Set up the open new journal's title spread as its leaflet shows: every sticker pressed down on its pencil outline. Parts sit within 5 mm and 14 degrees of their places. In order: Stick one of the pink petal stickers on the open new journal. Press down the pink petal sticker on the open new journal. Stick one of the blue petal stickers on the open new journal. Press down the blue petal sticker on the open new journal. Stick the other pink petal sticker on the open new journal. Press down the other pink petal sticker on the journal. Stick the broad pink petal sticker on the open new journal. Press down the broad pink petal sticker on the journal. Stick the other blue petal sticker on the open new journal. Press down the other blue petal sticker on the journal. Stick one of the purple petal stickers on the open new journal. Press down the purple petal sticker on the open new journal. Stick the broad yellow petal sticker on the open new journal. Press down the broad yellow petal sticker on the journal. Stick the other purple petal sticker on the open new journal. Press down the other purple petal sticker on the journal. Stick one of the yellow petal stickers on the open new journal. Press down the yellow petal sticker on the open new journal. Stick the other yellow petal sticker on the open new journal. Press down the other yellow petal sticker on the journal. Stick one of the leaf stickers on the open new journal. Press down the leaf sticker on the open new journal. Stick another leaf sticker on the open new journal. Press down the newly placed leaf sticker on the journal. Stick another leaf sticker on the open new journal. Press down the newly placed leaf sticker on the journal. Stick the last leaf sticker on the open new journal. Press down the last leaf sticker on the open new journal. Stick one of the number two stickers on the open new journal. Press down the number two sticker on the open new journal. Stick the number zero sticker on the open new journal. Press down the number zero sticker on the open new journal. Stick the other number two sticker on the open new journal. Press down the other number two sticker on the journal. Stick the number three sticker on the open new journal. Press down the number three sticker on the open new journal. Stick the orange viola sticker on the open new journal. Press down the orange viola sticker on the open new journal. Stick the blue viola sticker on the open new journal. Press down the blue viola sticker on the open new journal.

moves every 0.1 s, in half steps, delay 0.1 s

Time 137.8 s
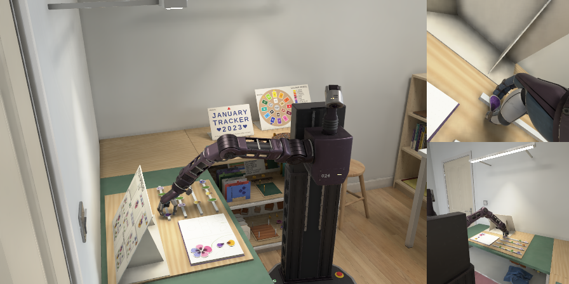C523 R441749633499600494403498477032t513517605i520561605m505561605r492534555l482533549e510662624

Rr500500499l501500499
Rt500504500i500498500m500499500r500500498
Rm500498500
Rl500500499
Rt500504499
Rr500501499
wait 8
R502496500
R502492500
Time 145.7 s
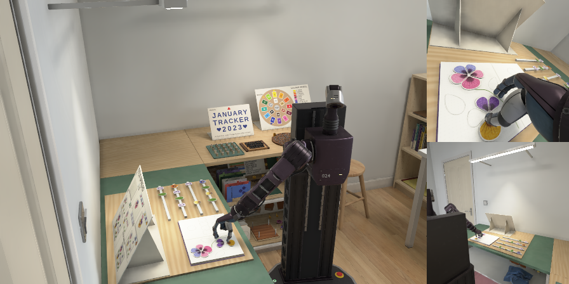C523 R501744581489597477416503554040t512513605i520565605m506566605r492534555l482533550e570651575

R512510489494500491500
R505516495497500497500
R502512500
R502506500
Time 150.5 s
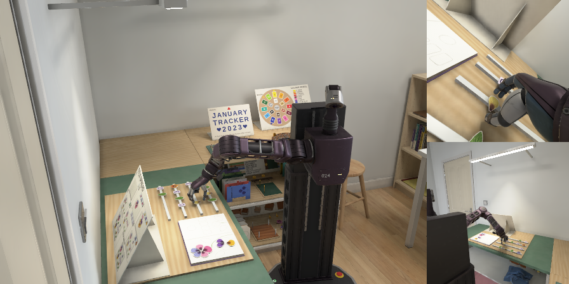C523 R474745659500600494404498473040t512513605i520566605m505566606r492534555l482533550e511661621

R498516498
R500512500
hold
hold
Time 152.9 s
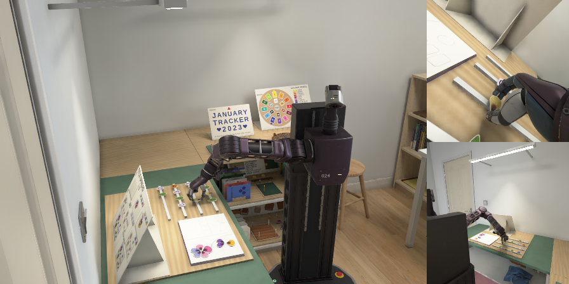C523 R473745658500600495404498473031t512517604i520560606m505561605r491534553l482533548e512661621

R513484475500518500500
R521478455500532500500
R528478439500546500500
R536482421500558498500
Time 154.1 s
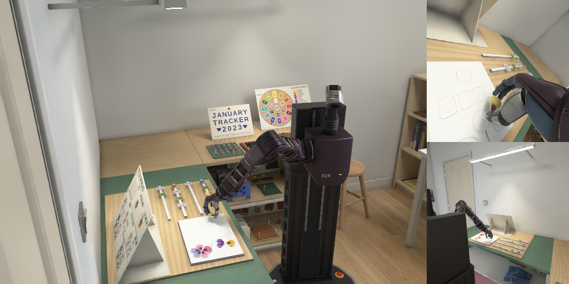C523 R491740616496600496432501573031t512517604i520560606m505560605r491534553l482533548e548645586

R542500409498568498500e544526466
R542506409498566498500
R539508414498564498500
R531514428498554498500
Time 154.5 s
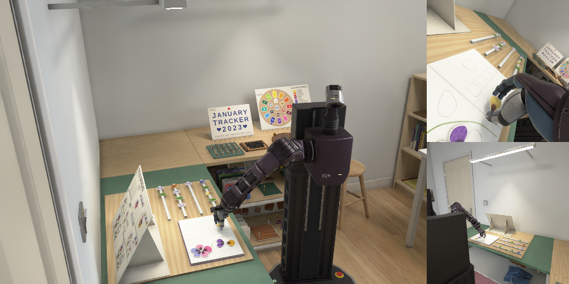C523 R499741597495600496473502596031t512517604i520560606m505560605r491534553l482533548e557649579

R525516444498544498500
R516516462498532498500
R509514476498520500500
R504512489498510500500
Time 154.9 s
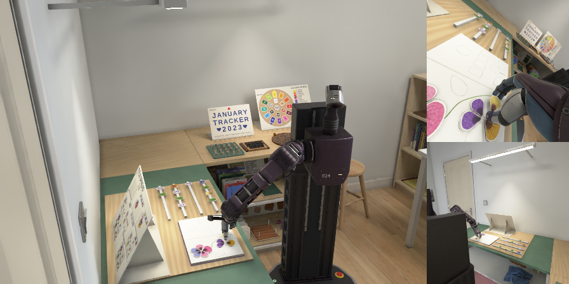C523 R504745586495600497501503600031t512517604i520560606m505560605r492534553l482533548e558656576

R502510498
R498508502
R498506502
hold
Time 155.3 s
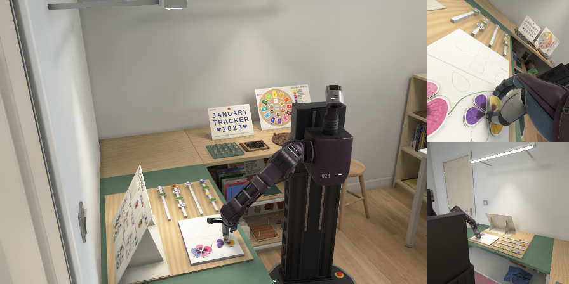C523 R504747585495600496504504600031t512517604i520560606m505560605r492534553l482533548e557659575

hold
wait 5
R501500504
hold
hold
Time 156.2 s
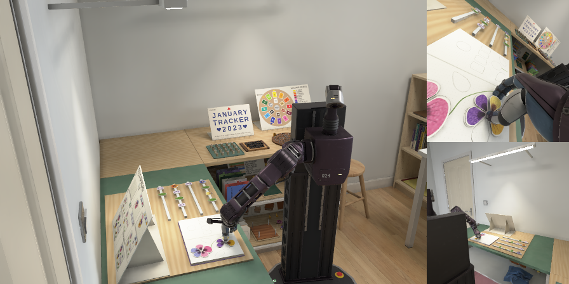C523 R504747585495600496504504600030t512517604i520560606m505560605r491534553l482533548e557659575

hold
Rt501502500i500499500m500499500
Rt500501500i500501500m500499500
Rt500498500i500502500m500502500
Rt500496500i500504500m500505500
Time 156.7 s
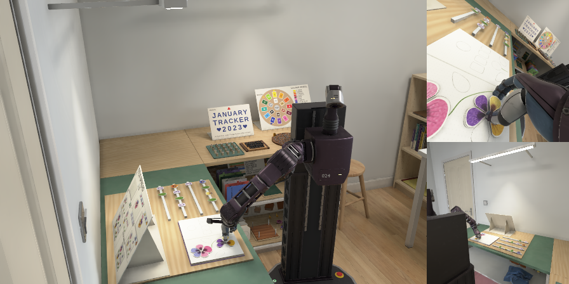C523 R504747585495600496504504600031t513516604i520560606m505560605r491534553l482533548e557659575

hold
Rt500498500i500503500
hold
Rt500501500
R502496502i500501500
R502490502m500502501
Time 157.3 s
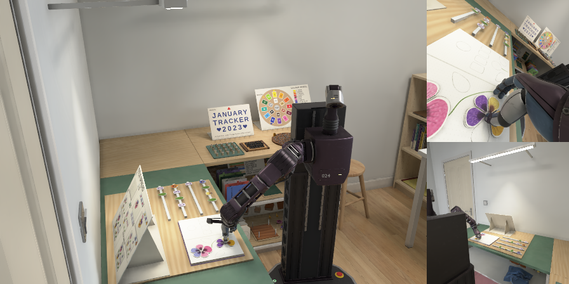C523 R504747585495600496504504600038t513513604i520564606m505564605r491534553l482533548e557659575

R501488496498500500500i500502500
R502490481492500500500i500501500r500500501l500500501
R502494473490500500500r500500502
R501496477492500500500
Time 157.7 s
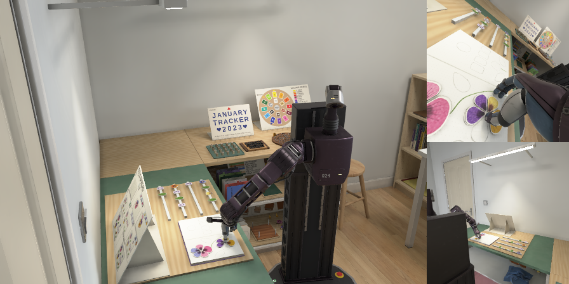C523 R504746584495600494504506600039t513514604i520566606m505565606r492534553l482533548e557658576

R501502487494500501500l501500501
R501510496r500500501l501500501
R502514500
Rl500500501
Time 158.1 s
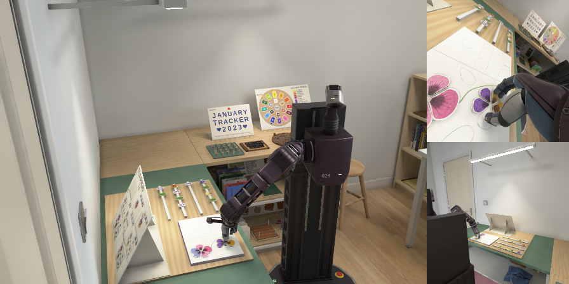C523 R504746580494599490504510599039t513514604i520566606m505565605r492534555l482533549e557657576

R502504500
R502494500
R502482500
R502470500
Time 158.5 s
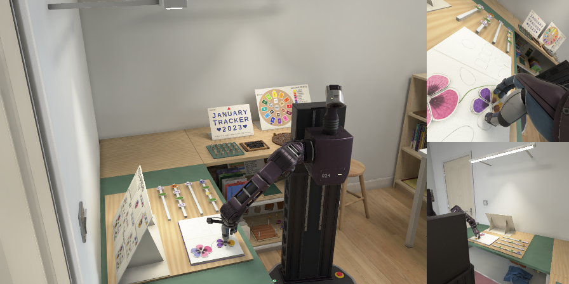C523 R504746580494599490504510599039t513514604i520565606m505565605r492534555l482533550e557657576

R502470502500500500500
R502480502
R502490502
hold
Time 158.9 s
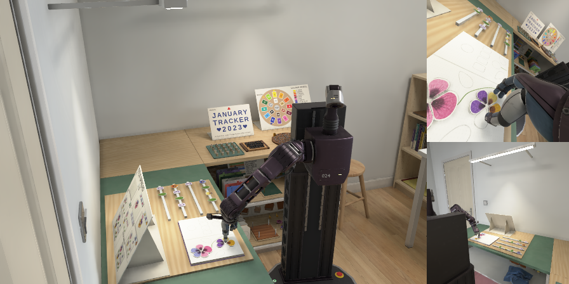C523 R504741580494599490504510599039t513514604i520566606m505566606r492534555l482533550e558654577

hold
hold
B498499496
B491497484
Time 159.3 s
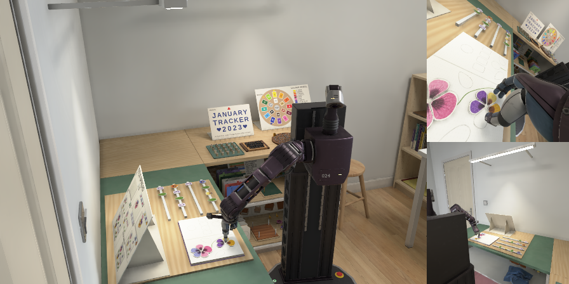C523 R504741580494599490504510599039t513514604i520566606m505566606r492534555l482533550e558654577

B482494467
B473492452
B467490441
R501498504 B464489434
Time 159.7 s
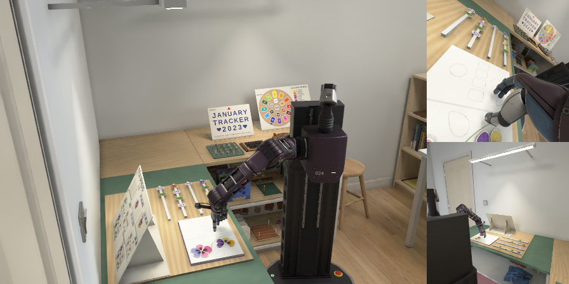C523 R492741602493599491515510598039t513514604i520566606m505566606r492534555l482533550e548654589

B463489433
B466490438
B471491447
B478493460
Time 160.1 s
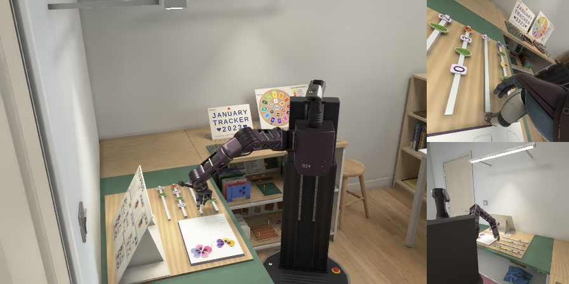C523 R476741643492599492533510594039t513514604i520566606m505566606r492534555l482533550e529654620

B487496477
hold
hold
hold
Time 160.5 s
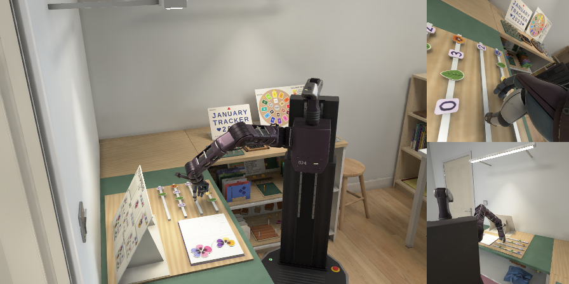C523 R473741656491599492539510592039t513514604i520566606m505566606r492534555l482533550e523654634

hold
hold
hold
hold
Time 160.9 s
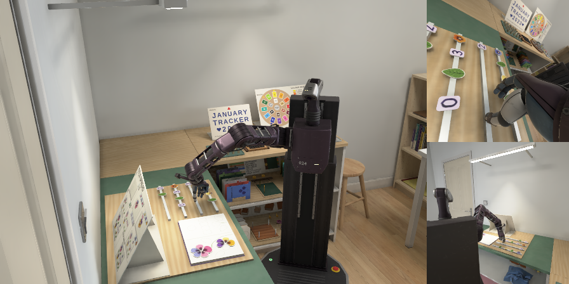C523 R473741656491599493539510592039t513514604i520566606m505566606r492534555l482533550e523654633

R503494505500488500500
R504488511502476500500
R504484520502460500500
R506482525502446500500
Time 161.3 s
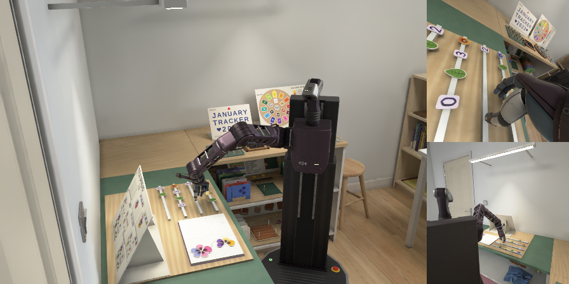C523 R474739657492599492528509595039t513514604i520566606m505566606r492534555l482533550e524652633

R505482532502432502500
R505484534504424501500
R506488536504420501500
R504492536504420501500
